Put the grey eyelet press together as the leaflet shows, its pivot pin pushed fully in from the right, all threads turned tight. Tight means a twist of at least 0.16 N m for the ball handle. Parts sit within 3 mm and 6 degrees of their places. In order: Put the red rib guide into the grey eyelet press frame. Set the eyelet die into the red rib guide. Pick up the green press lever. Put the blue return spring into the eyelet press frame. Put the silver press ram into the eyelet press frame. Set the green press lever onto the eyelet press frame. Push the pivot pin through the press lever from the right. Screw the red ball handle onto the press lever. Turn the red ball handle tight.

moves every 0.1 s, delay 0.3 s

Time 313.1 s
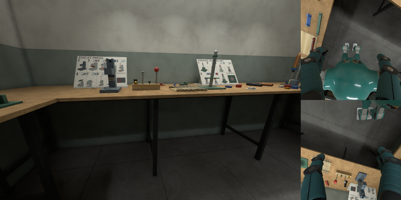C515 R526429314500600500415500447126t500425646i512574647m488574647e587408291 L457428282500600501585500552126t500575645i512426647m488426647e407406240 E469515

hold
R500498500 L500498500
R500493499e500494499 L500493499e501492497
R501487499e501487499 L501487499e502485496
R501481499e501481498 L501481499e502480496
R500477500e500478497 L500477499e504478496
R500473500501500500500e497477496 L500472500501500500500e506476496
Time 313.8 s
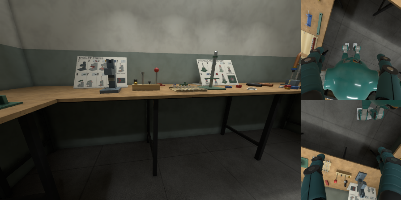C515 R526429313500600500415500447126t500425646i512574647m488574647e587409290 L457427281499600501585500552126t500575645i512426647m488426647e407407239 E469515

R500475499e498478497 L500475500e505478497
R500478499e500479498 L500478500e504479497
R500479500e500479498 L500480500e503479497
R501479500e501479497 L501479499500500501500e504478497
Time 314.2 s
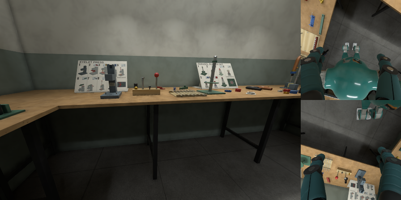C515 R527427313500600501415500447126t500425646i512574647m488574647e587409289 L457425281500600501586500552126t500575645i512426647m488426647e409406237 E469515

R501479500e501478496 L501479499e504479497
R500479500500500501500e501478496 L500479500e503479497
R500478499e501477496 L500478500e502479496
R500478499e501477496 L500478500e502479497
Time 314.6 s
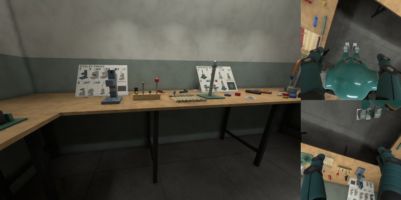C515 R528426312500600501415501447126t500425646i512574647m488574647e587408287 L458425279499600501586500552126t500575645i512426647m488426647e411406235 E469515

R500478500e500476495 L500478499e502478496
R500479500e500476495 L500480500e502479496
R500480500e501475495 L500480500e502480497
R500482501e501474494 L500481501e502480497
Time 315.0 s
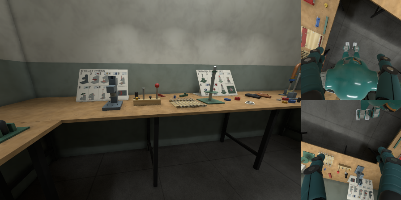C515 R528427310499600501415500447126t500425646i512574647m488574647e588408284 L459425278499600501586500552126t500575645i512426647m488426647e413406232 E469515

R499486502e502475494 L499485502e501481495
R499492502500500499500e501481497 L498493503499500499500e499487497
R499499502499500499500 L498500503
R499502503
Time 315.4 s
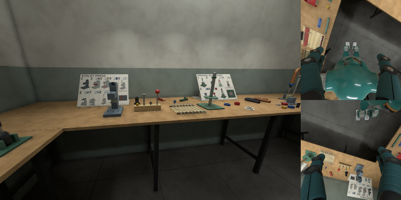C515 R529429309499600501415500447126t500425646i512574647m488574647e589408280 L459427277499600501586500552126t500575645i512426647m488426647e415408230 E469515

R500500501
hold
L501498498
R501498498t500504500i500496500m500496500 L498501499499500499500t500496500i500504500m500504500
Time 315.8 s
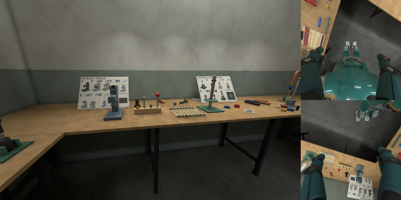C515 R529433310500600500415500447126t500425646i512574647m488574647e589408279 L459432278500600500586500552126t500575645i512426647m488426647e415409229 E469515

R510494489500497500500t500512500i500488500m500488500 L489510498495504492500t500488500i500512500m500512500e485507494
R519489477499493501500e518505491 L479520495491508483500t500488500i500512500m500512500e470518492
R523487462498487506500t500510499i500490499m500490499e530509485 L471527489489510475500t500490500i500511500m500511500e455533490
R524489450497483511500t500507500i500489500m500489500e538514481 L466531486488511469500t500493500i500511500m500511500e449546488
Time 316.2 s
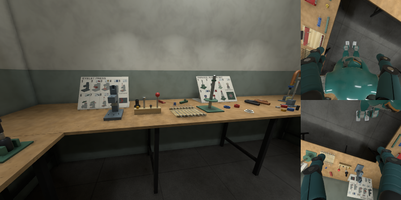C515 R529432309500600500415500447126t500428646i512571647m488571647e589408279 L458432277502600499586499551126t500572646i512429647m488429647e415410229 E469515

R525494449496481512500t500506500i500489500m500489500e539519482 L466531484490510466500t500495500i500511500m500511500e451549483
R524504457495481509500t500506500i500488500m500488500e533524490 L471527484494506466500t500495500i500511500m500511500
R523511464494482507500t500506500i500489500m500489500e529526494 L475523484497503467500t500494500i500511500m500511500
R521516472495484505500t500507500i500488500m500488500e525526499 L480518487500499469500t500492500i500511500m500511500
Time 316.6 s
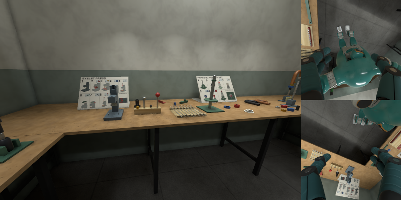C515 R539428291489599497428490431097t500441646i512556647m488556647e601412274 L446444273538590480587472540097t500559646i512445647m488445647e398423225 E469515

R517521483496487503500t500508500i500488500m500488500e520526506 L487510491502494471500t500491500i500511500m500511500
R514526491497489500500t500509500i500488500m500488500e515525510 L492505495503491474500t500491500i500512500m500512500
R512529495497490498500t500509500i500488500m500488500e511524511 L495504498502489475500t500491500i500512500m500512500
R507532499493493495500t500509500i500488500m500488500e505520516 L499499505502485478500t500491500i500512500m500512500
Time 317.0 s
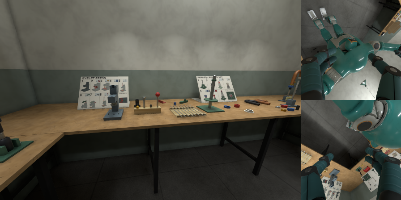C515 R549433277481597487449479417076t500449646i512541647m488541647e615423271 L437452266575562478565435538076t500551646i512458647m488458647e381442213 E469515

R502534501488497491500t500509500i500495500m500495500e499517523 L502495513501481481500t500492500i500513500m500513500
R500535501485499488500t500512500i500494500m500494500e495516527 L504492517500480483500t500489500i500507500m500507500
R500539510490504485500t500512500e493514526 L506490522499476483500t500488500i500506500m500506500
R499546532501512481500i500499500m500499500 L507485532496470481500t500487499i500504499m500504499
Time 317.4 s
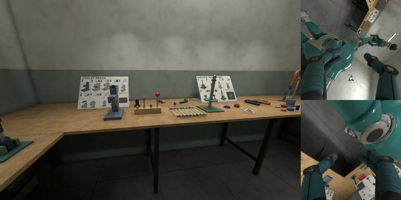C515 R553446276487596476458473413051t500460646i512527647m488527647e619433277 L437452268595532496530416545051t500540646i512472647m488472647e375452199 E469515

R496552548510519481500t500506498i500494498m500494498 L505483540492465480500t500496499
R492554554514522486500t500503500i500499500m500499500 L501486543489463480500t500491497i500508498m500509498
R484551554517521493500t500506499i500496499m500496499 L495489540488464481500t500495500i500501500m500501500
R474550552519519501500t500512497i500492498m500492498 L489494535486464480500
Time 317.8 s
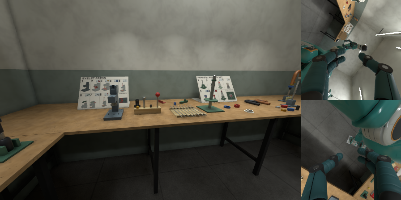C515 R553465284506595468442478421035t500472646i512524647m488524647e616439288 L439446280594506533487415552029t500526646i512480647m488480647e373455189 E469515

R469544546518516506500t500501500i500501500m500501500 L483500530485464479500t500500501i500499500m500499500
R475533536515512507500 L477505524484465478500t500499501i500498501m500498501
R483521525511508506500 L472512517483465478500t500499500
R492509512 L467519509483464477500
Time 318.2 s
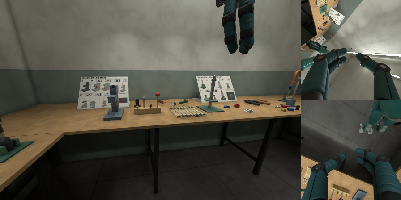C515 R544487307507599488420498440019t500481644i512518645m488518645e612443296 L435442298564494577438437546022t500521645i512482646m488482646e373454183 E469515

L463527501482463476500
L460534494481462475500
L459541488481462474500
L460548483480462474500
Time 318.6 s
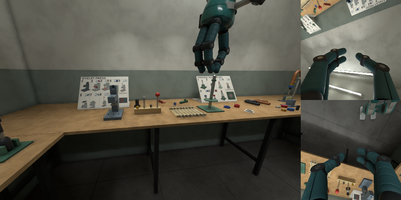C515 R538495316500600500415500447028t500477645i512522646m488522646e610447300 L421449305515503599405473515022t500520645i512481647m488481647e373453183 E469515

L464552479478463474500
L471555478477464473500
L480556477476465473500
L489555477476466472500e504504530
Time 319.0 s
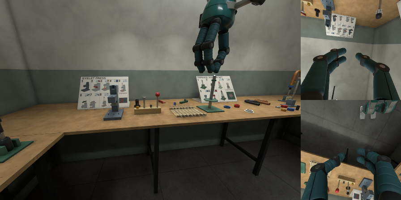C515 R538495316500600500415500447028t500477645i512522646m488522646e610446299 L402469299468535588407507464022t500520645i512481647m488481647e373454188 E469515

L499551478475466472500e506501532
L508546480475467472500
L515537483477471475500
L516526487482477481500
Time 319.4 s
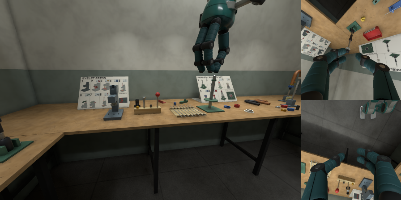C515 R538494316500600500415500447029t500477645i512522646m488522646e610446299 L395497286458581541450516415022t500520645i512481647m488481647e374457203 E469515

R500500500 L512514492488484488500
L506506496495493494500
hold
L500500500500500500500
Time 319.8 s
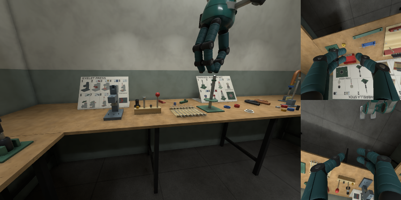C515 R538495316500600500415500447029t500477645i512522646m488522646e610446299 L401509280475597506483502401022t500520645i512481647m488481647e376460211 E469515

hold
hold
B502500498
B507499493
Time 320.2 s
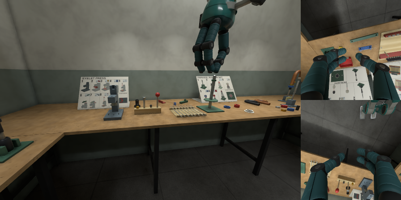C515 R538495316500600500415500447029t500477645i512522646m488522646e610446299 L402510279478597503487500401022t500520645i512481647m488481647e377462213 E469515

B514498485
L499500502 B523496476
B532494467
B539492459
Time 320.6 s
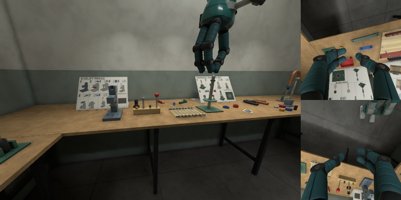C515 R538494316500600501415500447029t500477645i512522646m488522646e610446300 L402510279478597503487500401022t500520645i512481647m488481647e377462212 E469515

B545491452
B551490446
B557489440
B561488435
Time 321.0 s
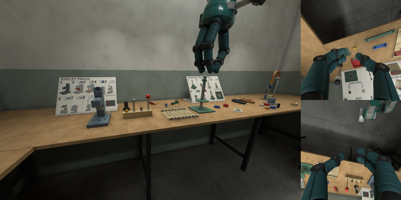C515 R538495316500600500415500447029t500477645i512522646m488522646e610446299 L401510279478597503487500401022t500520645i512481647m488481647e378461208 E469515

B565486431
B567485429
B569485427
B569485426
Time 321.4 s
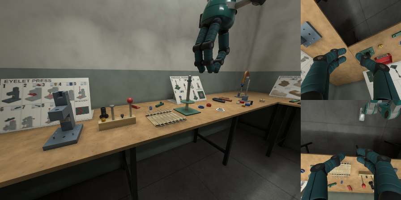C515 R538495316500600500415500447029t500477645i512522646m488522646e609446299 L401510279478597503487500401022t500520645i512481647m488481647e378461206 E469515

B568485427
B567485429
B565486431
B562487434
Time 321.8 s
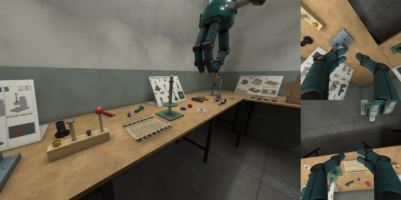C515 R538495316500600500415500447029t500477645i512522646m488522646e609446298 L402510279478597503487500401022t500520645i512481647m488481647e378461206 E469515

B557488439
B552490445
B546491451
B540493458
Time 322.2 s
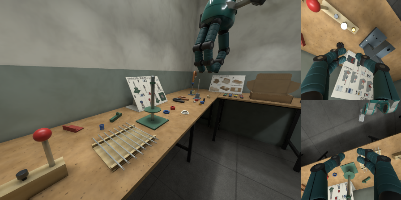C515 R538495316500600500415500447029t500477645i512522646m488522646e611446299 L402510279478597503487500401022t500520645i512481647m488481647e377461213 E469515

B532494466
B525496474
B517497482
B508499491
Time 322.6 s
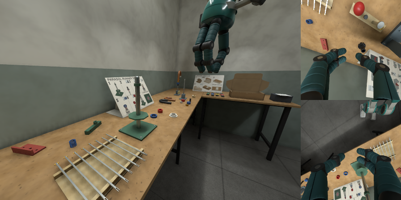C515 R538495316500600500415500447029t500477645i512522646m488522646e610446298 L401510279478597503487500401022t500520645i512481647m488481647e378461209 E469515

hold
hold
hold
hold
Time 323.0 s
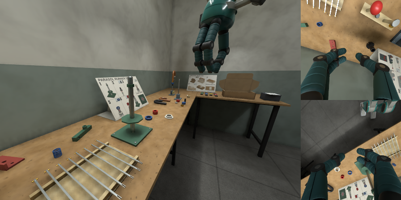C515 R538495316500600500415500447029t500477645i512522646m488522646e610446299 L401510279478597503487500401022t500520645i512481647m488481647e377461212 E469515

hold
E510502
E535507
E568513
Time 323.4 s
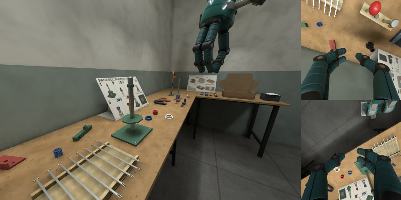C515 R538495316500600500415500447029t500477645i512522646m488522646e610446299 L401510279478597503487500401022t500520645i512481647m488481647e377461213 E469515

E599519
E618522
E619523
E601519
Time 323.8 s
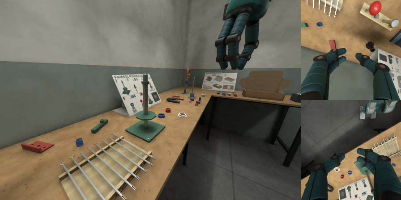C517 R554494308500600500407500463029t500477645i512522646m488522646e622445279 L412509295479597507470500405022t500520645i512481647m488481647e377461234 E479517

E568513
hold
hold
hold
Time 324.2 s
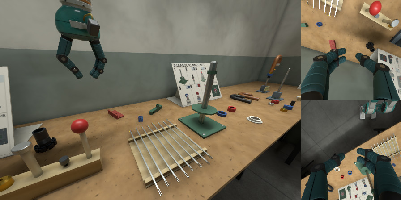C522 R586491273500600500401500510029t500477645i512522646m488522646e633443216 L455506327484597516429500429022t500520645i512481647m488481647e395458289 E506522

hold
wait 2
L501508507
L503517516
L505529526
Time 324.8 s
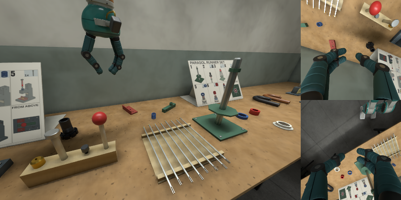C523 R590491266500600500402500518029t500477645i512522646m488522646e632443205 L464506330485597517424500435022t500520645i512481647m488481647e401458298 E511523

L507537533500499500500
L507542538
L508543540
L508545540
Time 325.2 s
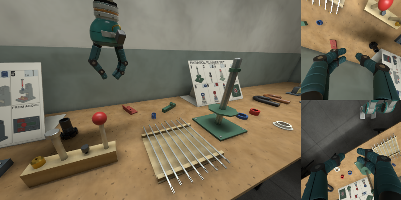C523 R590491266500600500402500518029t500477645i512522646m488522646e632443205 L465513337485597517424500435022t500520645i512481647m488481647e404461299 E511523

L507546539
L506546532501499500500
L505546524e524520502
L503538514
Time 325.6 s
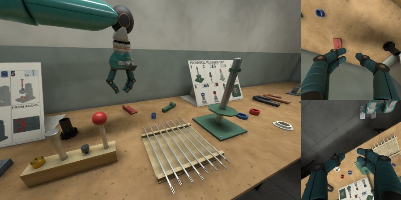C523 R590491266500600500402500518029t500477645i512522646m488522646e632443205 L468531353485598516425499434022t500520645i512481647m488481647e414472303 E511523

L501527506
L500514501
hold
hold
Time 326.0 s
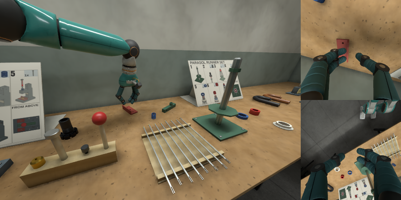C523 R590491266500600500402500518029t500477645i512522646m488522646e632443205 L470549364484597516425499434022t500520645i512481647m488481647e425480304 E511523

hold
hold
L502507504500501499500
L503513507
L503517504
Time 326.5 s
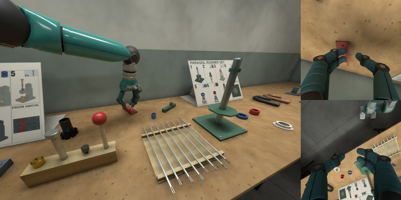C523 R590491266500600500402500518029t500477645i512522646m488522646e632443205 L470553365485597517425500434022t500520645i512481647m488481647e425482304 E511523

L501516501
L500511500
hold
hold
